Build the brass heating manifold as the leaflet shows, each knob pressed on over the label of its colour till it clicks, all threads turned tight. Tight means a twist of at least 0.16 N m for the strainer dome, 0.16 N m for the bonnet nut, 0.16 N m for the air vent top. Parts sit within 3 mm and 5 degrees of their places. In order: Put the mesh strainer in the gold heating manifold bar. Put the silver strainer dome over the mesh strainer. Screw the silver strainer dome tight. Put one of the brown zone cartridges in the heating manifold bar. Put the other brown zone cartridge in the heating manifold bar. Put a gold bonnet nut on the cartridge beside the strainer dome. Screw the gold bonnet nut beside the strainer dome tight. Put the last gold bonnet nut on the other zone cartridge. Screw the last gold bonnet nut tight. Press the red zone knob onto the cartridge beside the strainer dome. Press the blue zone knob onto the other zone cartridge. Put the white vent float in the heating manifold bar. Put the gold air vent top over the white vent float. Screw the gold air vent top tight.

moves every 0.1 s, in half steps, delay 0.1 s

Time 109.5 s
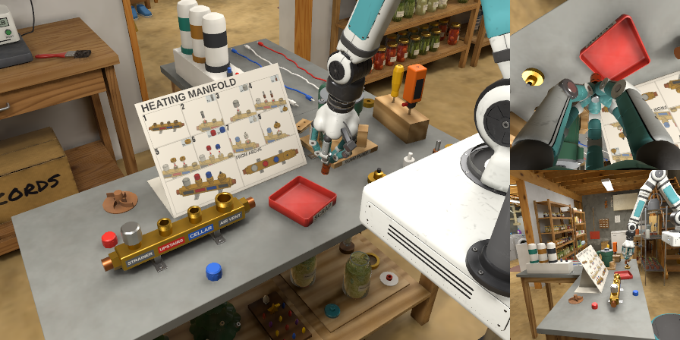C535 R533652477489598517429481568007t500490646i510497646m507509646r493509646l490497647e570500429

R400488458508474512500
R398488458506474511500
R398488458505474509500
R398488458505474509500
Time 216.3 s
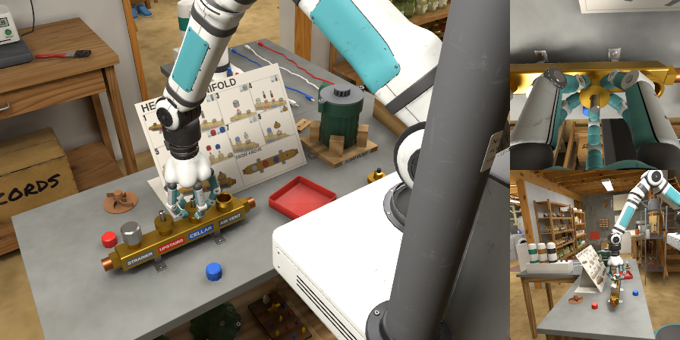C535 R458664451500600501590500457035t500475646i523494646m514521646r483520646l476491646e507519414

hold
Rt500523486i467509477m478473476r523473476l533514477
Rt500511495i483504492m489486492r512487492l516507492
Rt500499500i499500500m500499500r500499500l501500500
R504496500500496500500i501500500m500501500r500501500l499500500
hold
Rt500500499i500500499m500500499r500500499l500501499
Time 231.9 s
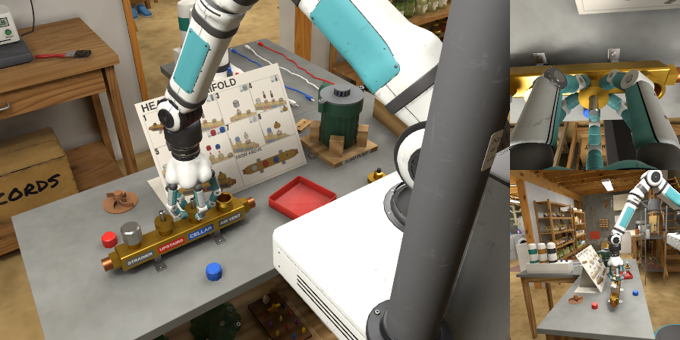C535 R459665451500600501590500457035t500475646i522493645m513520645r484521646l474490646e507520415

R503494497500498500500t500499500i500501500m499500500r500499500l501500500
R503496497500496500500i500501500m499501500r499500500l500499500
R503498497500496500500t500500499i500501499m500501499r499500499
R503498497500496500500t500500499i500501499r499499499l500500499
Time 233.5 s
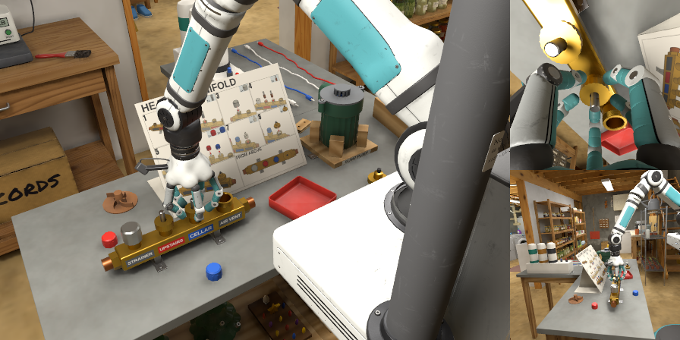C535 R459665451500600501563500578048t500468647i530491647m518526646r481526647l470490646e507519414

R503498499500396500500
R503498499500396500500
R503498499500398500500
R503498499500398500500
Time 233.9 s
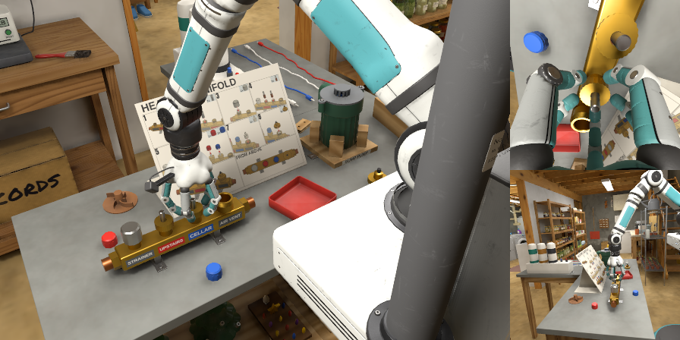C535 R459665451500600500491500600048t500468647i530490647m518526646r481526647l470490646e507519414

R503498499500396500500
R502498501500396500500
R502498501501396498500
R504498500501396498500
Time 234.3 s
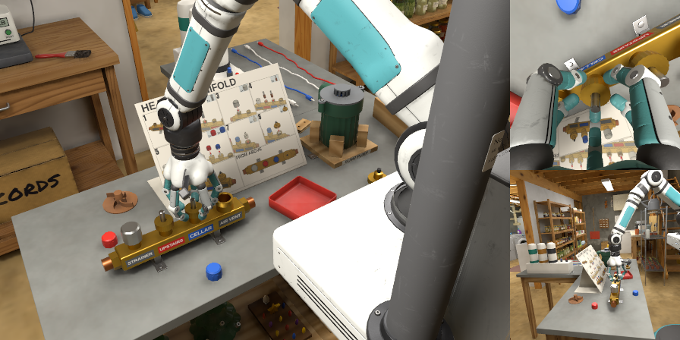C535 R459665451500600500424500565048t500468647i530490647m518526646r481526647l470490646e507520414

R503498499500396500500
R503498499500396500500
R503498499500396500500
R503498499500398500500
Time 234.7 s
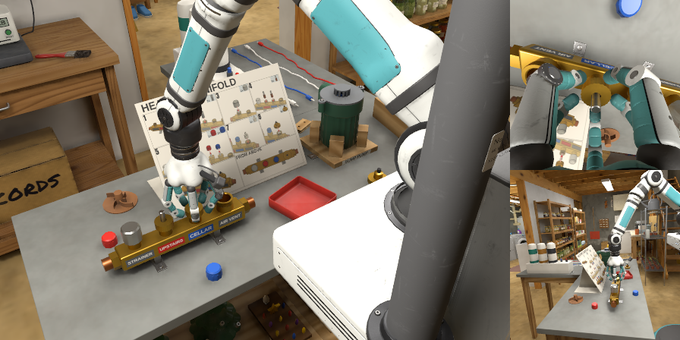C535 R459665451500600501400500493048t500468647i530490647m518526646r481526647l470490646e507520414

R503498499500398500500
R503498499500396500500
R503498499500396500500
R503498499500396500500
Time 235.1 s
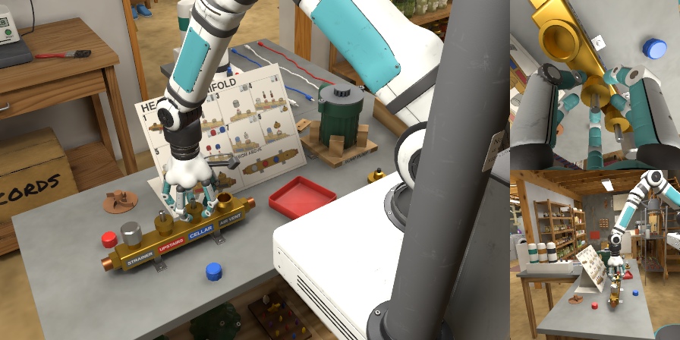C535 R459665451500600500434500425048t500468647i530490647m518526646r481526647l470490646e507520414

R503498499500396500500t500503500i497501500m499498500r502497499l502501500
R502498501502396501500t500505500i495502500m497496500r503495499l504502500
R502500501502414501500t500505500r503495500
R503500499500454500500t500505500i495502500m497496500r503496500l504502500
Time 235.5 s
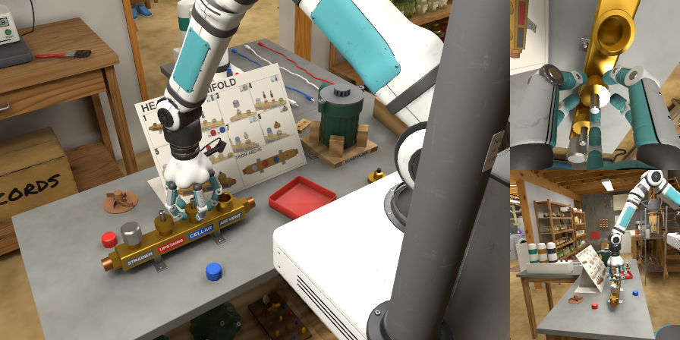C535 R459665451500600501504501400042t500472647i527491647m517524647r483524646l472491646e507520414

Rt500505500i495502500m501500500r500501500l504501500
Rt500501500i499500500m500499500r502499499l500501500
R504498500500520500500t500509495i486504493m492488493r510488493l512504494
R503498499500558500500t500519489i473508483m482475483r519474483l526508484
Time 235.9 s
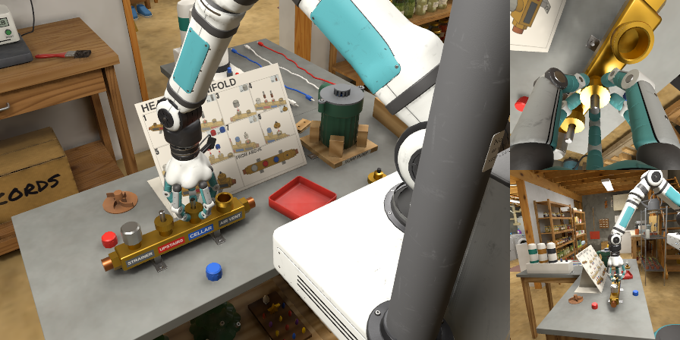C535 R459665451500600500514501401040t500474647i525492647m517523647r483524647l473492647e507520414

R503498499500590500500t500528482i462512472m475467472r525466471l538511473
R503496499500604500500i464512473m476469473l536511474
R503496499501606503500m476470474r523468472l535511475
R502494501501604503500
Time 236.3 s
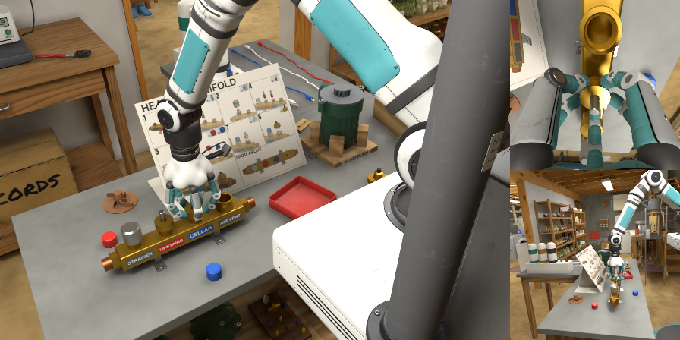C535 R459665451500600500450501413035t500476645i523493646m516520646r484521646l476492645e507520414

R502494501500604500500m475471474
R502494501500606500500
R502494501499606502500
R501494503501604503500
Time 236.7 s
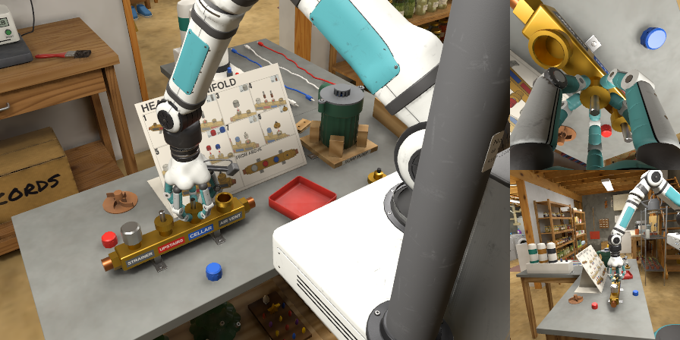C535 R459665451500600501404500474035t500476645i523493646m516521646r484521646l476492645e507520414

R501494503502604501500
R501494503500604500500
R503494503499604502500
R503494503501606503500
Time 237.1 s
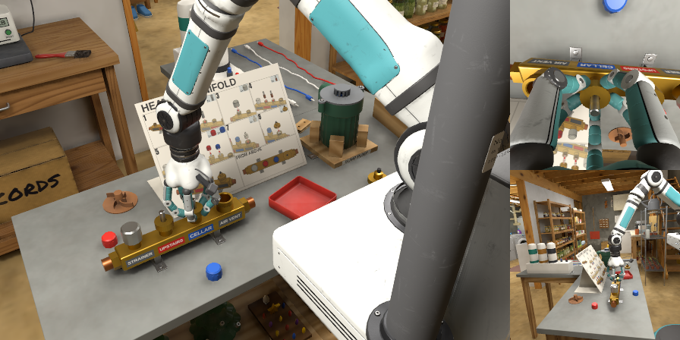C535 R459666450500600500413500548035t500476645i523493646m516521646r484521646l476492645e507520414

R503494503502606501500
R503494503502606501500
R505494504501604503500t500526484i464511473m474471473r523468472
R505494504499604502500
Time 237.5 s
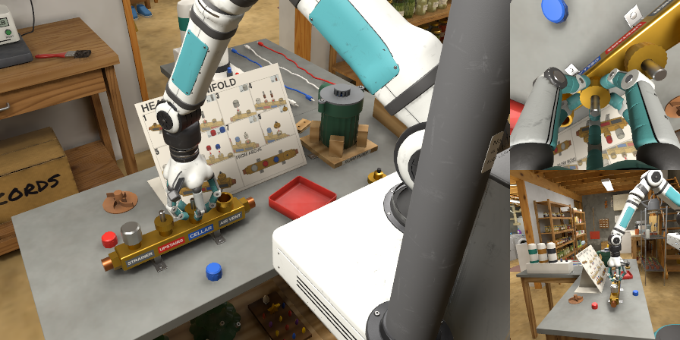C535 R458666450500600501473499596035t500476645i523493646m516520646r484521646l476492645e507520414

R505494504500606500500
R505494502500606500500
R505494502502604501500m474472474l534513476
R505494502502604501500
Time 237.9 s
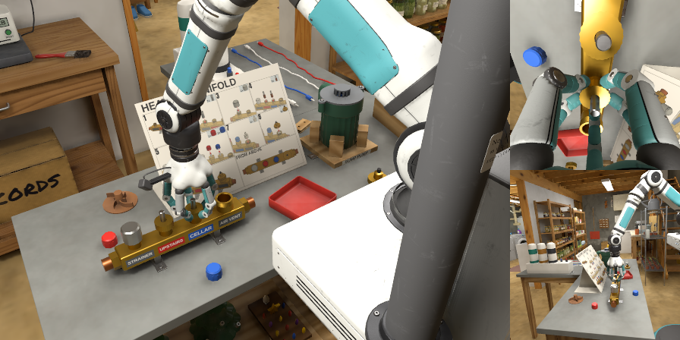C535 R458666451500600500548500588035t500476646i523493646m515520646r484521646l476491645e507520415

R506494501500606500500
R506494501500592500500
R506494501500554500500
hold
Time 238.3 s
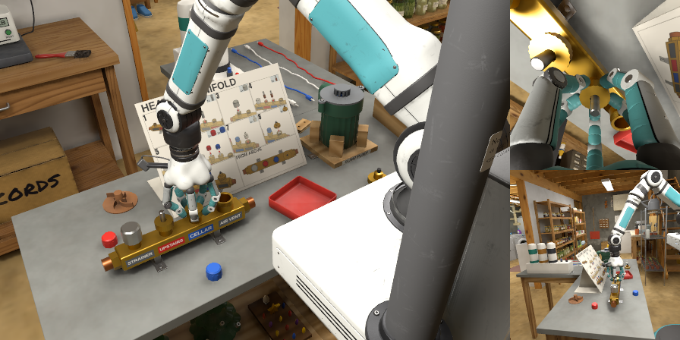C535 R458666451500600500593500537035t500476646i523492646m516520646r485522646l475493645e507520415

Ri465513473m472473474l535510475
hold
R506494501500504500500
R506494501500516500500
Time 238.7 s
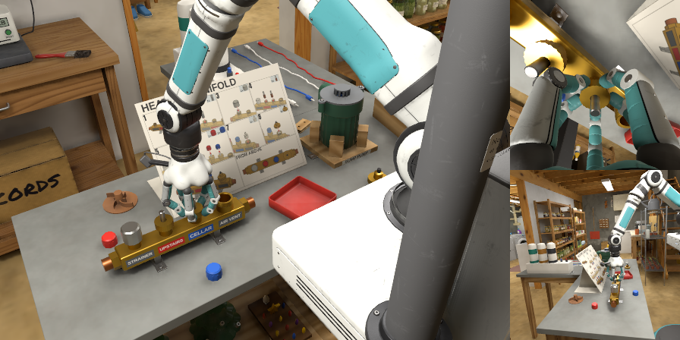C535 R458666451500600500594500534035t500476646i523492646m516520646r485522646l475493645e507520415

R506494501501522498500i465514473m471474474r522467472l536509475
R506494501501516498500
hold
Ri465516473m474472474r520466473l536507476
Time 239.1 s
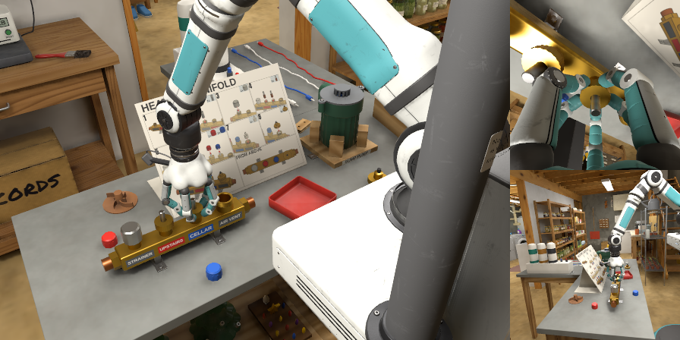C535 R458666451500600500597500524035t500475646i523490646m514522646r486522646l475494645e507520415

hold
Rt500518490i475511484m482480485r514476484l525504486
Rt500504498i494503497m495495497r504494497l507501497
Rt500499500i500500501m500501500r500501500l500501500
Ri500501500m500501500l499500500
Ri500501500m500501500
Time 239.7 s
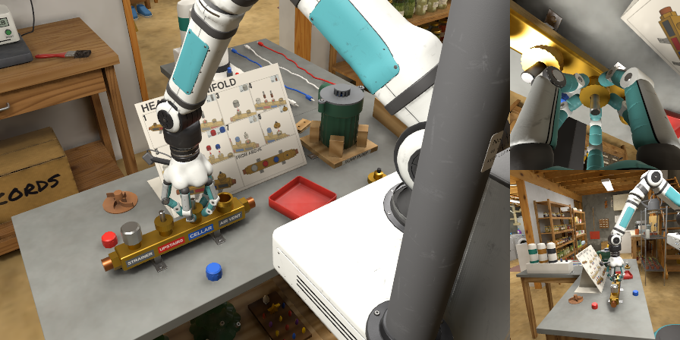C535 R458665451500600500597500523039t500473646i524489647m515522646r485523647l473493646e507520415

Rt500501499i500501499m500501500r500500499l500500499
R504498500t500498499i503500499m502503500r498502499l498500499
Rt500498499
Rt500498499i503500499m501502500r498502500
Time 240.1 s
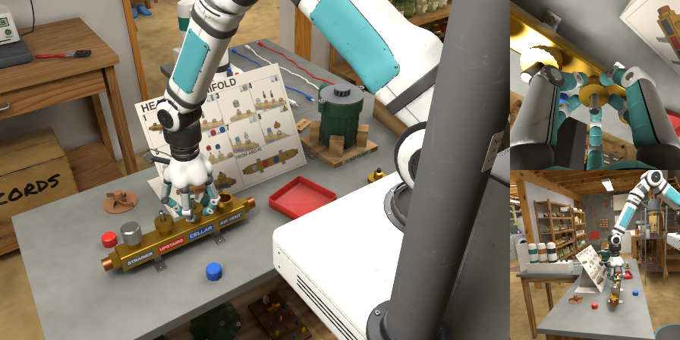C535 R459665451500600500597500522043t500470646i526489646m517524646r484525646l471493645e507520415

Ri501500500
Rt500501500l501500500
Rt500500501i502500501m501500500l500499501
Rt500499501i502501500m501501500r499500500l500498501
hold
Rm501501500l499499500
R503490499i501500500l499499500
R503462499m501500500
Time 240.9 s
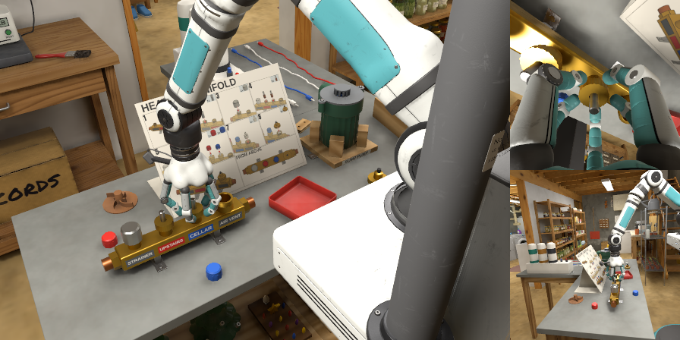C535 R459665451500600500597500523047t500469646i529490646m518526646r482526646l470491646e507520414

R496438498503498503500t500497500i503500500m502502500r498502500l497498500
R477432498508496512500t500496500i503500500m502502500
R458446497512492518500
R444468497516488522500
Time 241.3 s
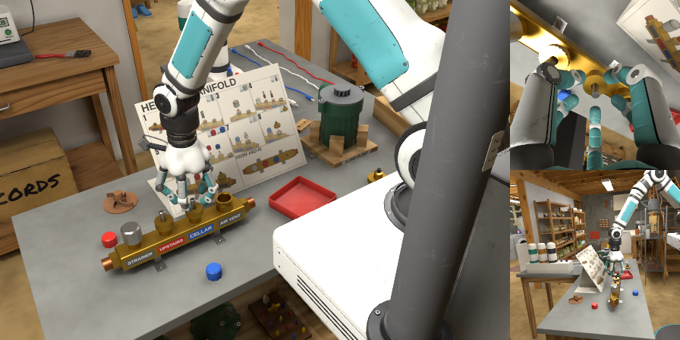C535 R455653451494600504597504525052t500466646i532490646m520528646r481527646l468489646e512512409

R435486498518488523500
R426494498518486523500
R416494498515484522500
R409492499510482513500
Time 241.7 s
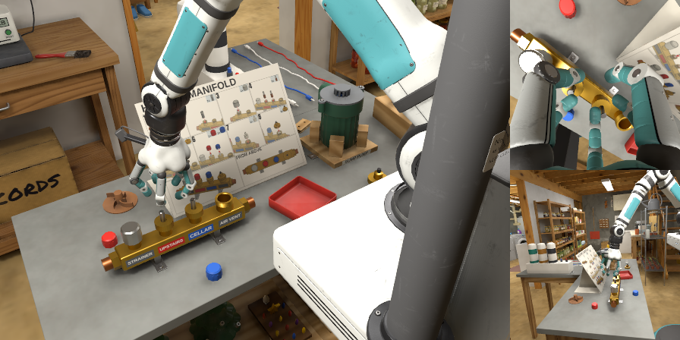C535 R439651451477596516592516536053t500465646i533490646m520528646r480528646l467489646e509513406

R404492499504482502500
R402492499496484489500
R406496500493484482500
R419508501490482478500
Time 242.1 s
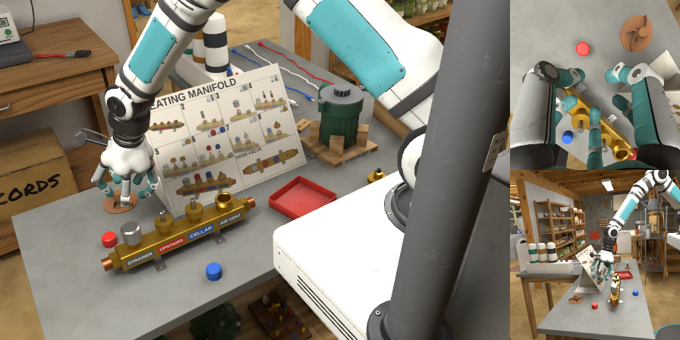C535 R418649451478597513587514547053t500465646i533490646m520528646r480528646l467489646e498524407

R436528500489482475500
R461556500490482478500
R482576501493482482500
R496572500495484487500
